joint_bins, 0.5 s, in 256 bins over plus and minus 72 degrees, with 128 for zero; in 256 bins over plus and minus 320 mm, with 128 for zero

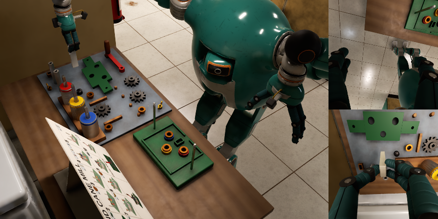R joints 90 99 -59 96 103 -95 -59, 464 -453 201, 1 -1 -100, 17 99 -1, 6, tips 0 -13 145, 12 11 146, -12 11 146. L joints -2 114 55 118 -55 104 -42, 323 332 306, 0 0 -100, 0 -100 0, 126, tips 0 75 145, 12 -74 147, -12 -74 147. Torso joints 426. Base. Camera 926 521 928, -49 -48 -73, -72 70 2

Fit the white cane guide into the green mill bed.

143 117 130 164 135 124 176 0 128 128 128 128 128 128 128 128 128 128 128 128 128 128 128 128 255 128 128 128 128 128 128 128 128 128 128 128 128 128
